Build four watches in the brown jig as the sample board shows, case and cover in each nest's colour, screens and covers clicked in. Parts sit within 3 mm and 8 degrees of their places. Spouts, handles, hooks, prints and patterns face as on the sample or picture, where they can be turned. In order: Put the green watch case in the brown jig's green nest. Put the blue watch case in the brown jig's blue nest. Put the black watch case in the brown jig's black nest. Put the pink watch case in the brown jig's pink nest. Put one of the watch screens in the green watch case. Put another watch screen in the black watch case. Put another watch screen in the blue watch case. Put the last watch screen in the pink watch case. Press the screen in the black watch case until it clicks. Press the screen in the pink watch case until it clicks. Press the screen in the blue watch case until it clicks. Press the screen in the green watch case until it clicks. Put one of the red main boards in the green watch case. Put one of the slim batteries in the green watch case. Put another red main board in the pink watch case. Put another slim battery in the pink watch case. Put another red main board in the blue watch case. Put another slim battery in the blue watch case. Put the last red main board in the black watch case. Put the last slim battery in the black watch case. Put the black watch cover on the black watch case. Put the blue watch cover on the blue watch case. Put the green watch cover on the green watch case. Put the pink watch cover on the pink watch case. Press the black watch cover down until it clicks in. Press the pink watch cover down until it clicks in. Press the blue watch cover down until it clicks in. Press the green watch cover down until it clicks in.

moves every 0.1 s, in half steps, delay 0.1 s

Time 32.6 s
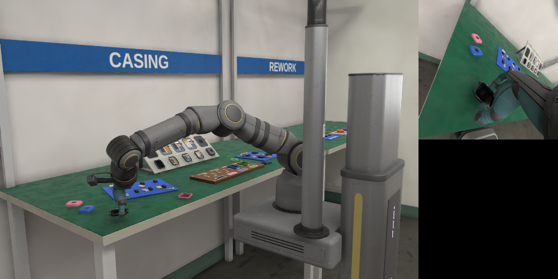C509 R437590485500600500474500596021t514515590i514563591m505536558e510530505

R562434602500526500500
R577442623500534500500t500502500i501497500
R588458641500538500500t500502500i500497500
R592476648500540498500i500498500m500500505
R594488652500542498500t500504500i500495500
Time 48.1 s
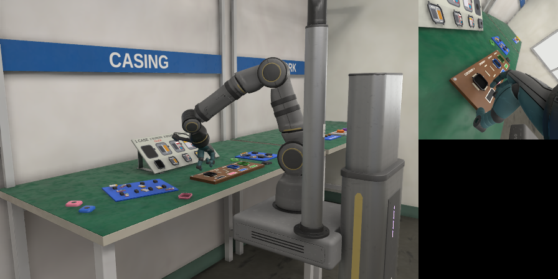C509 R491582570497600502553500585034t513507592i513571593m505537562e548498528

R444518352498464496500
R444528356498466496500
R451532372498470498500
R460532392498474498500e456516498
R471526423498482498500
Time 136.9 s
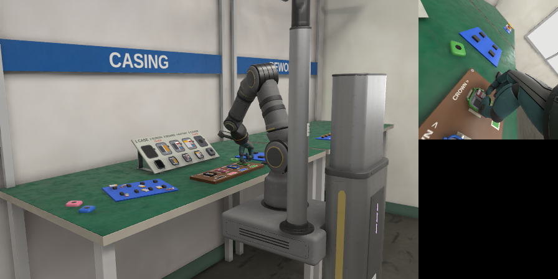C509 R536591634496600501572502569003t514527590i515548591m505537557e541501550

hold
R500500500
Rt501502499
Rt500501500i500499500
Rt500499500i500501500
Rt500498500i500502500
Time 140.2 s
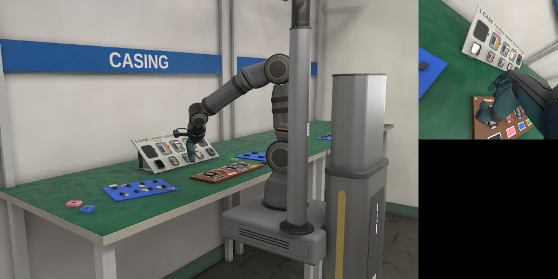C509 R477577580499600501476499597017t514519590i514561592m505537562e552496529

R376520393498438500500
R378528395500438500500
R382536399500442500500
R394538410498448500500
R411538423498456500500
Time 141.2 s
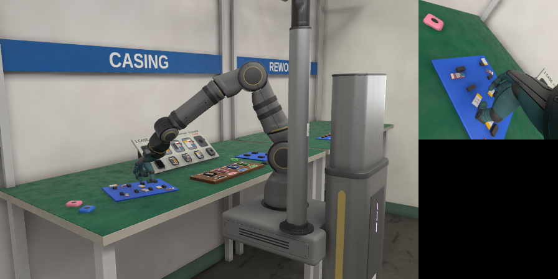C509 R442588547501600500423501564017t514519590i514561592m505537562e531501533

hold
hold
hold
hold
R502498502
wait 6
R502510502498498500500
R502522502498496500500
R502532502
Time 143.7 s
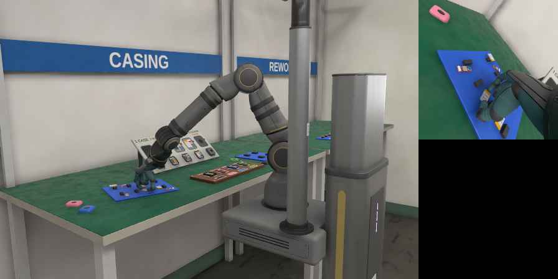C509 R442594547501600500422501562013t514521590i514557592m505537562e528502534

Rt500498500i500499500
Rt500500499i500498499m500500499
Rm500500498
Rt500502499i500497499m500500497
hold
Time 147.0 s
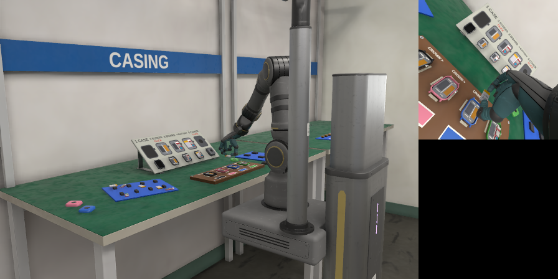C509 R519582622500600499423501564012t514522590i514556592m505537558e552497540

R564532545
R543524530
hold
R508506508500502500500
hold
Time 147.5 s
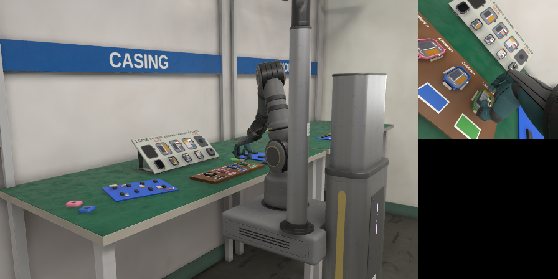C509 R532588631500600500423500564012t514522590i514556592m505537558e548500551

hold
hold
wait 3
R498500498
hold
hold
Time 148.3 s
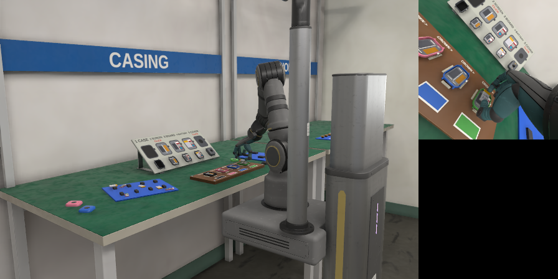C509 R532588631500600500424500565012t514522590i514556592m505537558e548500551

hold
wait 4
R500506502494502506500
R502512502488504510500
R502516502488504510500
R500514502490504508500
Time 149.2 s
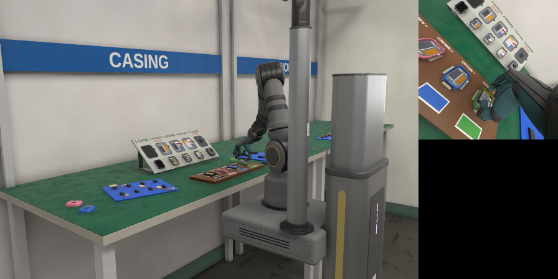C509 R532589631498600497424500565012t514522590i514556592m505537558e548500552

R498510500
R500506500
R500504500
hold
hold
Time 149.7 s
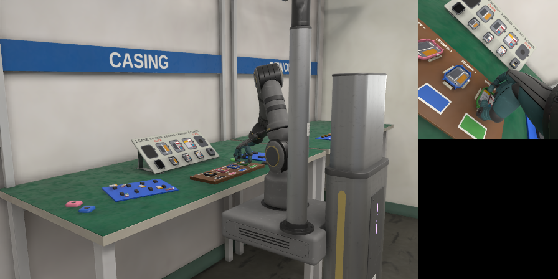C509 R532591631494600493425500566012t514522590i514556592m505537558e547502555

hold
Rt500501500
Rt500501500i500499500
Rt500499500i500501500
Rt500498500i500502500
Rt500497500i500503500
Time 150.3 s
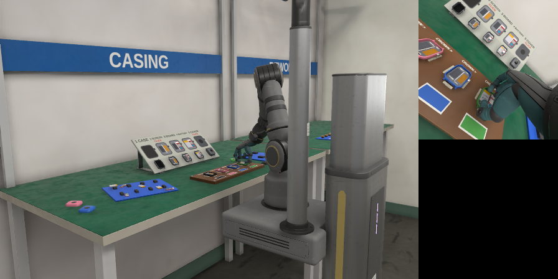C509 R532591631494600493425500566012t514522591i514556592m505537558e547502555

Rt499495500i499506500m500500502
Rm500500503
Rt500498500m500500504
hold
hold
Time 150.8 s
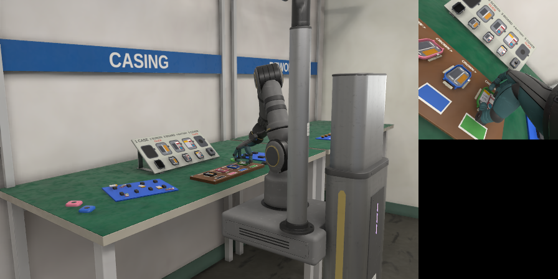C509 R532591631494600493425500566020t513516591i514562592m505536560e547502555

Rm500500501
R500498502t500501500i500499500
R500494502t500503499i500497499m500500499
R498486500m500500498
R492472494t500501500i500499500m500500501
R482460489500502500500
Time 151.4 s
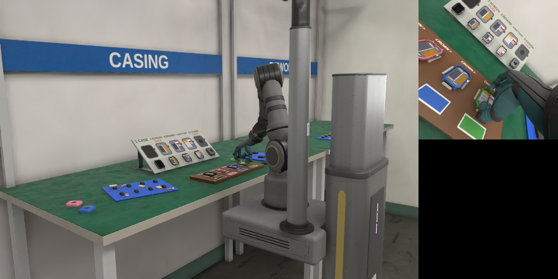C509 R532589631494600493425500566016t514519590i514560591m505536561e547501554

R463452475500508498500
R442450462502512498500t500499500
R416452443502516496500
R393458428502520496500
R374470413502522496500
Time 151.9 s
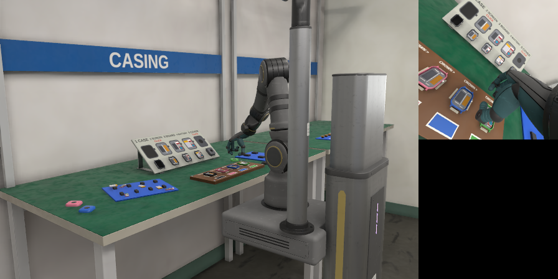C509 R522581624495600494430501571018t514518590i514560592m505536563e550497543

R364482401502524496500
R360490392502524498500
R361496381502522498500
R365498367502522498500
R370502355502524498500
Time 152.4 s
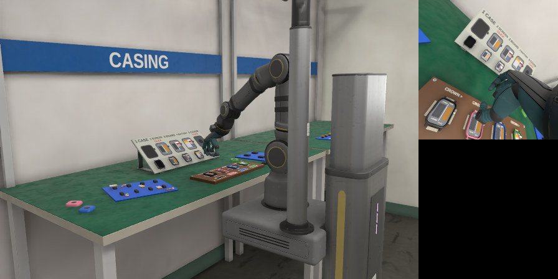C509 R493578599498600496443502582018t513518590i514560592m505536563e557495529

R380508345502526498500
R388516340504526498500
R402526344504526500500
R414532349504524500500
R431538371502522500500
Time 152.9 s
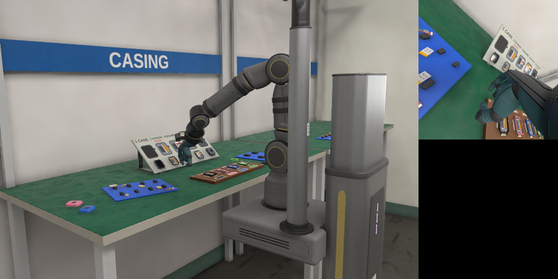C509 R473581570500600499457501590018t514518590i514560592m505536563e553495527

R446536392500518500500
R463532425500514500500
R476522451500510500500
R489514474
hold
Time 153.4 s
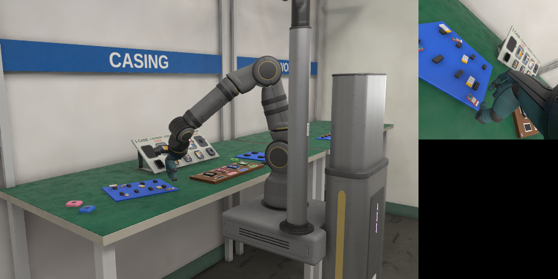C509 R464587551500600500467500594018t514518590i514560592m505536563e540497532

hold
hold
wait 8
R500506502t501505500i501495500
R500512502
R502520502i501495500
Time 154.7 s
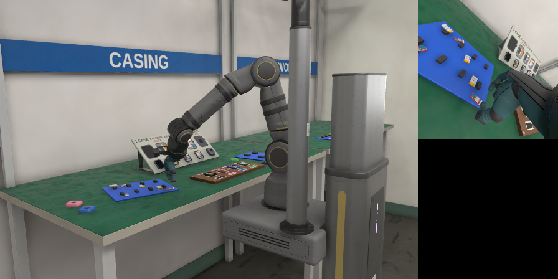C509 R463588551500600500467500595017t514518590i514560592m505536563e540498533

R502524502i500497500
R500524502t500502500
R500524502
R500520502t500499499i500498499m500500499
R500516502t500500499i501497499m500500498
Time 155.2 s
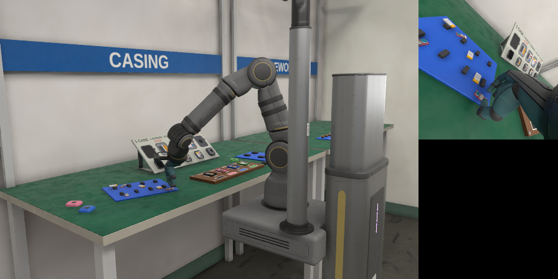C509 R464593551500600500467500595009t514524590i515554592m505536563e537499534

R500510502t500499500i500499500m500500499
Rt500502500i500499500m500500499
Ri499502500m500500501
Rt500501500
Ri500501500
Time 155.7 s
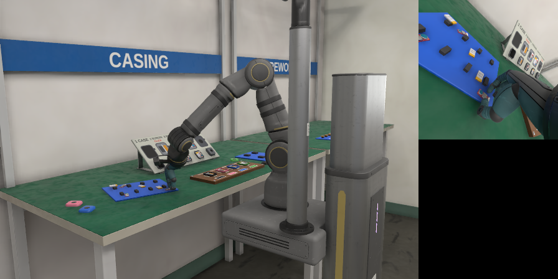C509 R464594551500600500467500595008t514525590i515554591m505536562e536499535

hold
Rt500504500i500496500
hold
Ri500495500
Rt500502500i500495500
hold
Rt500498500i500499500
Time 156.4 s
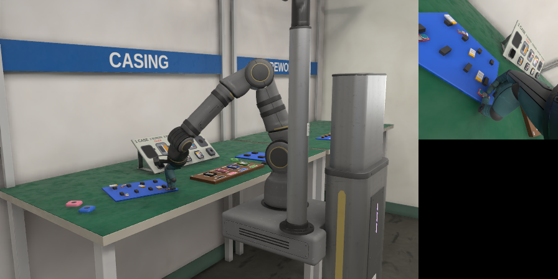C509 R464594551500600500467500595002t514528590i515549592m505536562e536499535

Rt500500499i500499498m500500498
hold
Rt501502499i501497499m500500497
Ri500497500
Rm500500498
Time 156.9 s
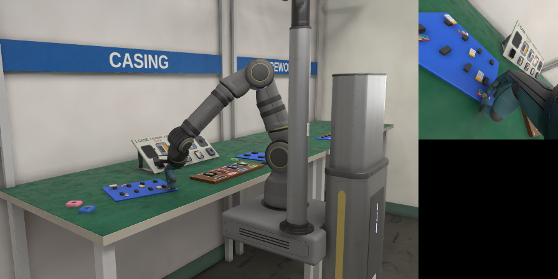C509 R464594551500600500467500595003t515527590i516548591m506536560e536499535

Rm500500498
hold
hold
R500494500
R502486502
R502470506500494500500
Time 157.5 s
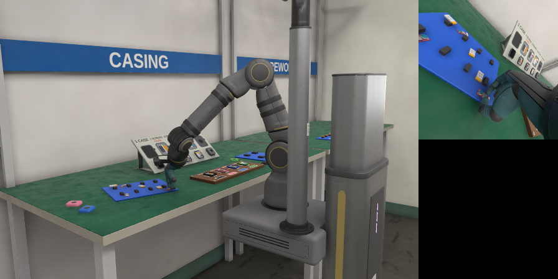C509 R464594551500600500467500595003t515527590i515548592m506536558e536499535

R505458516500486500500
R507450530500470500500
R514448545500456500500
R519450563498442500500
R525456573498432500500
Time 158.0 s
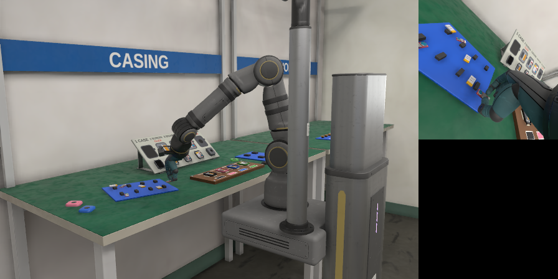C509 R465586555501600500452500588003t515527590i515548592m506536558e547496529

R527466579498432500500
R527474577500436502500
R531482577502440502500
R533488573502444502500
R539494573502444500500
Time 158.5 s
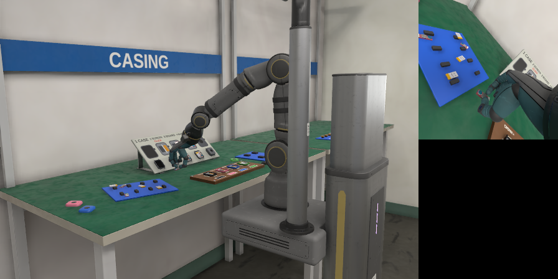C509 R470580569501600498421501561003t515527590i515548592m506536558e554495527

R545498572502442500500
R551500574502438500500
R563502580500428500500
R573502585500418502500
R588508589500406502500
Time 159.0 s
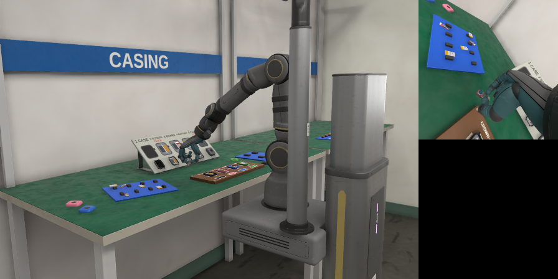C509 R479580584501600499403502525003t515527590i515548592m506536558e553495532

R600516586502398504500
R603524576502394502500
R603530562500394502500t499502499e436544597
R590532546500406500500
R575532535498420500500
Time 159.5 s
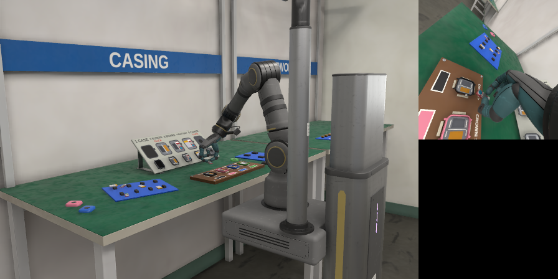C509 R498583601500600501410500457003t515527590i515548592m506536558e541500548

R555526524500442500500
R537518517500460500500
R520510509500478498500
R508504504
hold
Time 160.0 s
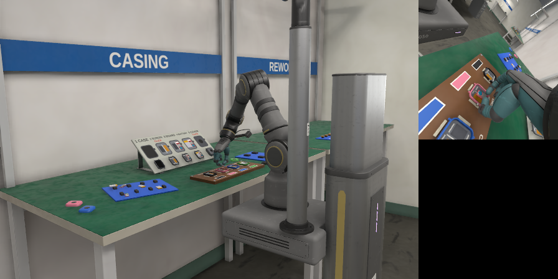C509 R509588606500600500435500424003t514527590i515548592m506536558e536507559

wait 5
R498500500
hold
hold
R500500500
hold
hold
R500506500494510496500
R500512502490518492500
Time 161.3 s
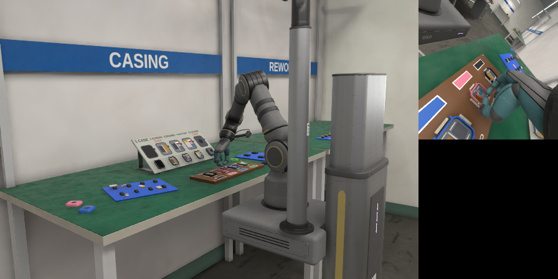C509 R509588606501600500436500424003t514527590i515548592m506536558e535507559

R500516502488520492500
R500514502492516494500
R500510500
R500506500
hold
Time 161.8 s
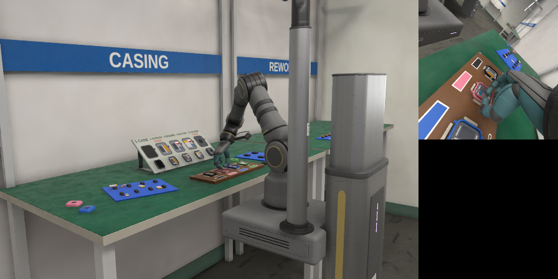C509 R509591606504600494428499431003t514527590i515548592m506536558e534509561

hold
hold
Rt500501500
Ri500499500
Rt500499500i500501500
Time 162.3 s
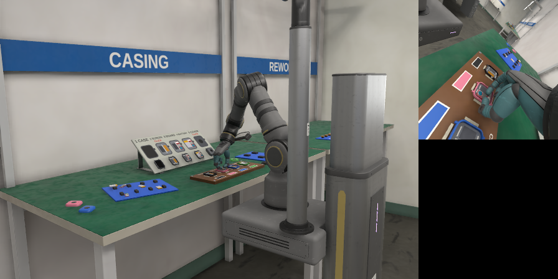C509 R509591606504600494428499431003t514527590i515548592m506536558e534509561

Rt500499500i500502500
Rt500497500i500503500
Rt500495500i499507500m500500502
Rt500497500m500500503
Rt500499500m500500504
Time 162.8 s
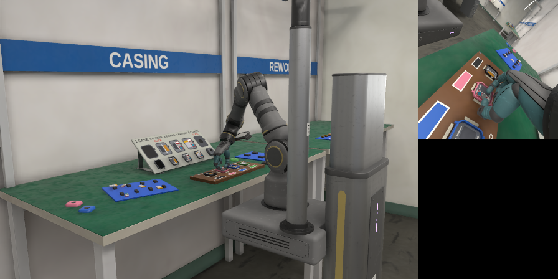C509 R509591606504600494428499431008t514523590i515552592m506536558e534509561

hold
hold
R500494500
R498486500m500500501
R492474496
R480464489
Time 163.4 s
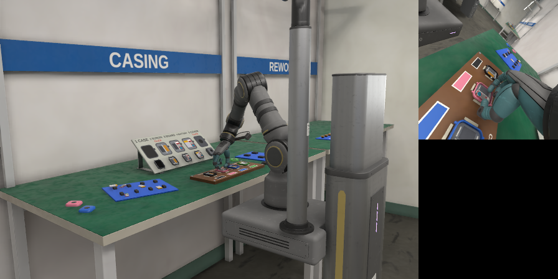C509 R509590606504600494428499431010t514523590i514555592m506536562e534508560

R459456474
R436452461500498502500
R408454444502498502500
R387460430
R371470421504498502500
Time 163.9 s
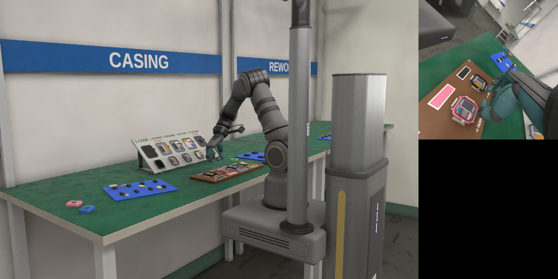C509 R498581599504600495428499430010t514523590i514555592m506536562e535504553

R365482415
R360492414504498504500
R360500414
R360508414502498504500e457512478
R361518415502498504500e447520482
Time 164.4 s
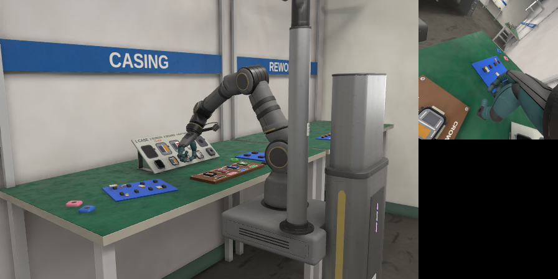C509 R471578581503600497429500430010t514523590i514555592m506536562e530503546

R363526415504498504500e441526484
R367532419504498504500e439532488
R383534429e442534490
R402534440502498504500
R428528457
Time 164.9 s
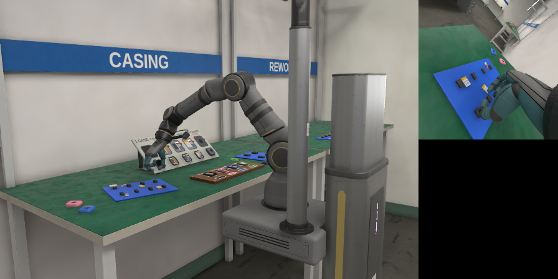C509 R444584564502600500430501429010t514523590i514555592m506536562e518510544

R453520470
R475512485
hold
hold
hold
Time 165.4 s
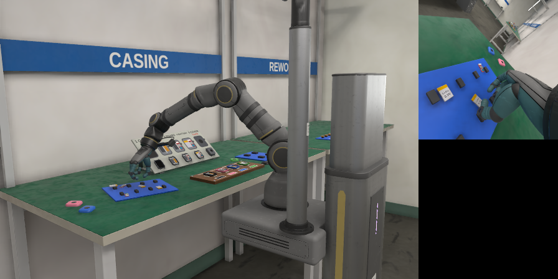C509 R436587559500600500431500428010t514523590i514555592m506536562e515512543

hold
hold
hold
R502498504
hold
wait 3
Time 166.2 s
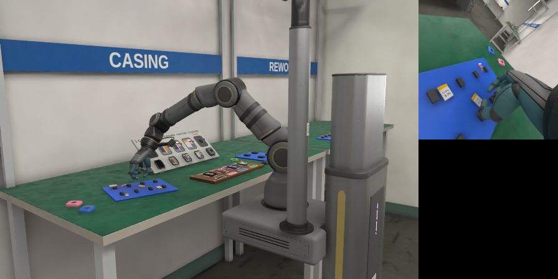C509 R436587559500600500431500428010t514523590i514555592m506536562e515512543

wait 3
R502510500
R502522500
R502532500
R502534502
R502528502
R502522502
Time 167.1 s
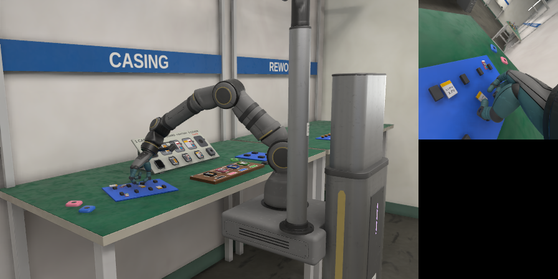C509 R436592559500600500430500428010t514523590i514555592m506536562e514513544

hold
hold
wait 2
Rt501505500i501495500
hold
Ri501495500
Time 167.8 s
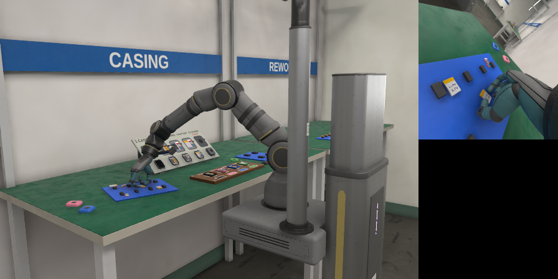C509 R436595559500600500431500428009t514524590i515555592m506536562e513514544

Ri500495500
Rt500499500i500498499
Rt500499499i500498498m500500498
Rt500500499m500500497
Rt500503499i500497499
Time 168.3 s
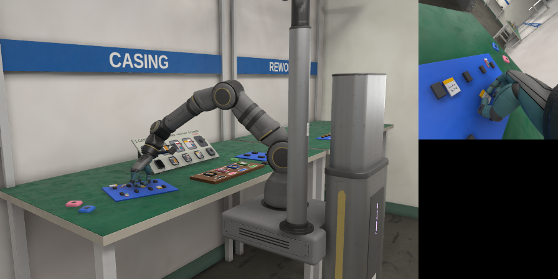C509 R436594559500600500431500428005t515526590i515550591m506536561e513514544

Rm500500497
hold
Rt500502499
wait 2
R500494502
R500484502
